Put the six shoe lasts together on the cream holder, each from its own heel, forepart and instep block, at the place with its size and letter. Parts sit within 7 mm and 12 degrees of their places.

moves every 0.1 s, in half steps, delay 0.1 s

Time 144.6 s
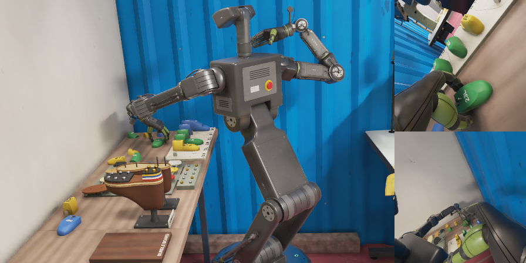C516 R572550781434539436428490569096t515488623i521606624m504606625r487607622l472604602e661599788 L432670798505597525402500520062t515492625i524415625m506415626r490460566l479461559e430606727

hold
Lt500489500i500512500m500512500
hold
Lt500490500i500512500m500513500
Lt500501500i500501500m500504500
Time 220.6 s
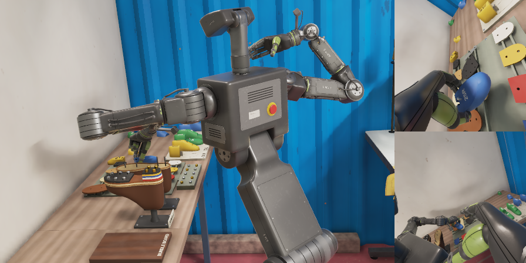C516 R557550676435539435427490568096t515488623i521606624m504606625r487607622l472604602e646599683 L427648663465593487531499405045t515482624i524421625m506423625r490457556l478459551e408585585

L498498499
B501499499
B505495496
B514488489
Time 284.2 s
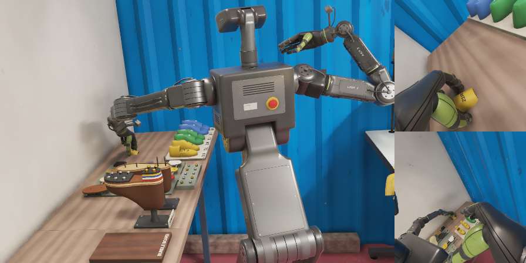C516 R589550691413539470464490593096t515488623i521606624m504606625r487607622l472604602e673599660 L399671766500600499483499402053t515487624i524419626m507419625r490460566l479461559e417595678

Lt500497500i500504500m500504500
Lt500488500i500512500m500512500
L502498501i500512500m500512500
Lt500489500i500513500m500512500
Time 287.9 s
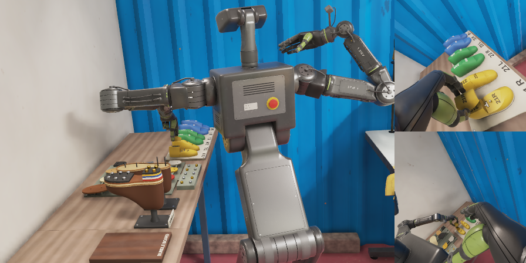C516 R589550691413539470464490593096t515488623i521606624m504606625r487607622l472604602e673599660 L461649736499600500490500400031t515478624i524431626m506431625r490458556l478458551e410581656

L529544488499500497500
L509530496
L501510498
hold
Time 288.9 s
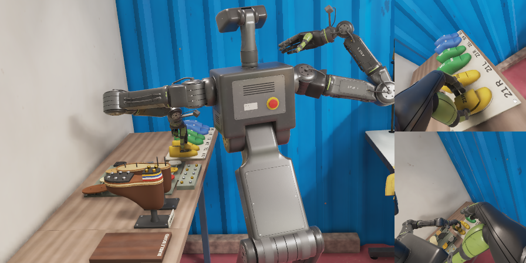C516 R589550691413539470464490593096t515488623i521606624m504606625r487607622l472604602e673599660 L469657733500600499491499400031t515478624i524431626m506431625r490458556l478458551e411584661

hold
L500500500
hold
L498502499
L496504500
L493506501500498500500
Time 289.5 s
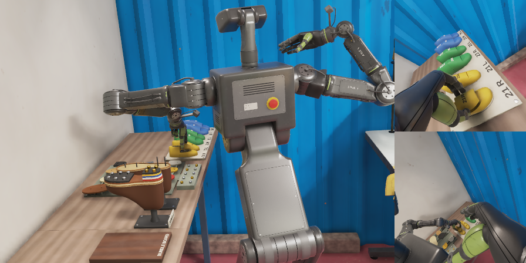C516 R589550691413539470464490593096t515488623i521606624m504606625r487607622l472604602e673599660 L468658733500600499491499400031t515478624i524431626m506431625r490458556l478458551e411584661

L491508500
L494510499
L497510501
L500510500
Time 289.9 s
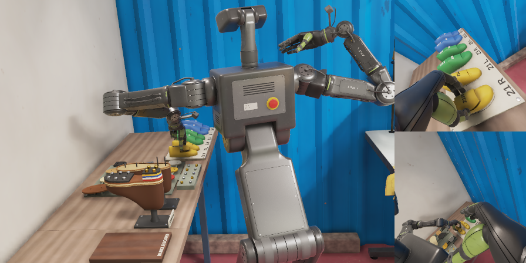C516 R589550691413539470464490593096t515488623i521606624m504606625r487607622l472604602e673599659 L467660733500600499492499400031t515478624i524431626m506431625r490458556l478458551e411585661

L498512499498500499500
L498516499
L499520497
L499520497
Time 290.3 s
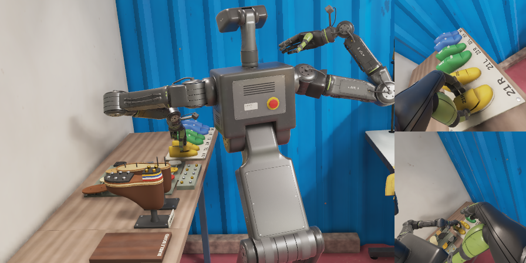C516 R589550691413539470464490593096t515488623i521606624m504606625r487607622l472604602e673599659 L467661733500600500492500400032t515478624i524431625m506432625r490458556l478458551e411586661

L499520497
L497520496
L497522496t501482496i499509498m500507498r500499499e501500507
L497526496
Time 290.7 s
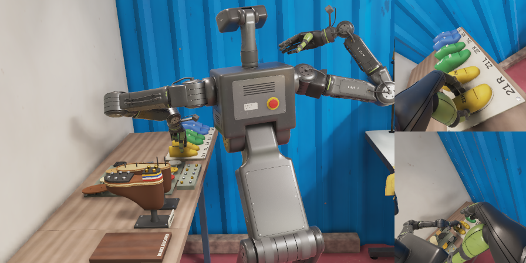C516 R589550691413539470464490593096t515488623i521606624m504606625r487607622l472604602e673599660 L467663733500600500492500400032t515478624i524432625m506432625r490458556l478458551e411586662

L497500501500500500500
L496498498498500499500
L497502501m499508497
hold
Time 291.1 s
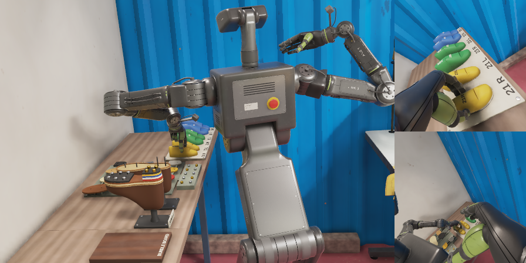C516 R589550691413539470464490593096t515488623i521606624m504606625r487607622l472604602e672599659 L467662733501600500492500400032t514478624i524432625m507432625r490457556l478458551e411585662

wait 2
L498502499t501488498i499506499m500505499
L498500499t500497500i500501500m500501500
Lt500502500i500499500m500499500
L498496499t500503500i500497500m500497500
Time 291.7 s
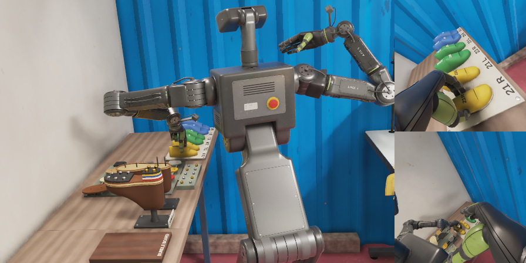C516 R589550691413539470464490593096t515488623i521606624m504606625r487607622l472604602e673599659 L467662733501600500492500400033t514479625i524431626m506431625r490457556l478458551e411585662

L499476497t500506500i500492500m500493500r500500501l500500501
L500452500t500517500i500480500m500480500r500500503
L505428503t501516500i500481500m500481500r500501504l501502505
L515414505r500502507l500501503
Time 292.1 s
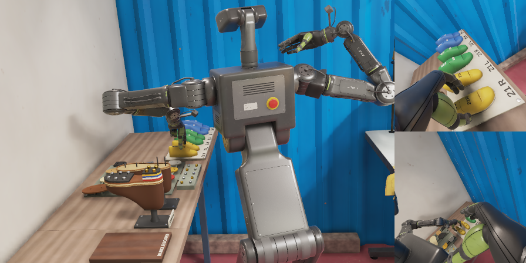C516 R589550691413539470464490593096t515488623i521606624m504606625r487607622l472604602e673599660 L467656733501600499492499400059t514491625i524417626m506417626r490458558l478459552e411584660

L531414514r500501504l501503504
L546420521r500499503l501502503
L554424527r500500502l501501503
L554428527
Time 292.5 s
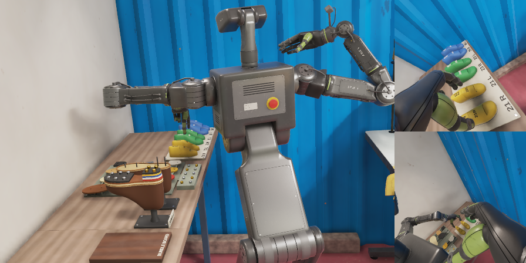C516 R589550691413539470464490593096t515488623i521606624m504606625r487607622l472604602e673599659 L475637737500600500492500400074t515498625i524409626m506409625r490458563l479462557e411579664

L545440523
L533454514r500501501l500500501
L517474506r500501501
L504490502r500500501
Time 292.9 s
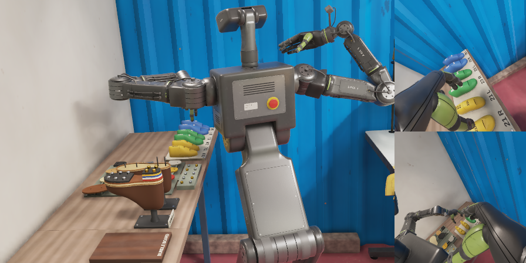C516 R589550691413539470464490593096t515488623i521606624m504606625r487607622l472604602e673599659 L484626741500600499492499400074t515498625i524409626m506409625r490460565l479462559e415573676

Lr500500501
hold
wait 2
L501500498
hold
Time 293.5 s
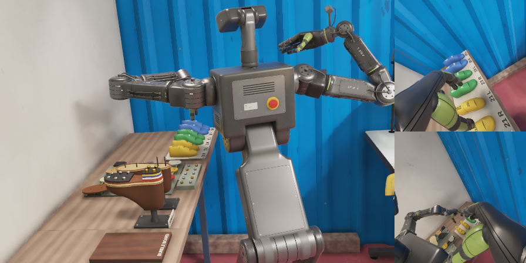C516 R589550691413539470464490593096t515488623i521606624m504606625r487607622l472604602e673599659 L484625741500600499492499400074t515498625i524409626m506409625r490460566l479462559e416573677

hold
L498500499
hold
hold
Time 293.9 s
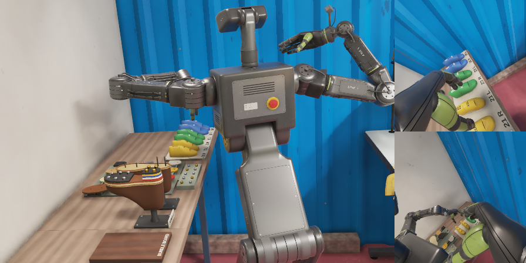C516 R589550691413539470464490593096t515488623i521606624m504606625r487607622l472604602e672599659 L484626741500600499492499400074t515498625i524409626m506409625r490460566l479462559e416573677

hold
hold
hold
hold
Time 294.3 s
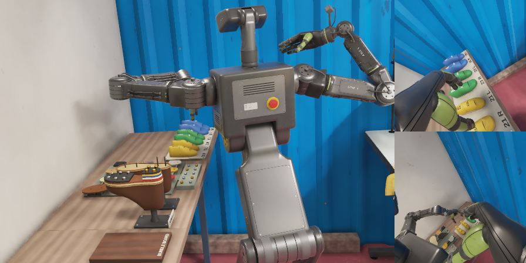C516 R589550691413539470464490593096t515488623i521606624m504606625r487607622l472604602e672599659 L484626741500600499492499400074t515498625i524409626m506409625r490460566l479462559e416573677

done
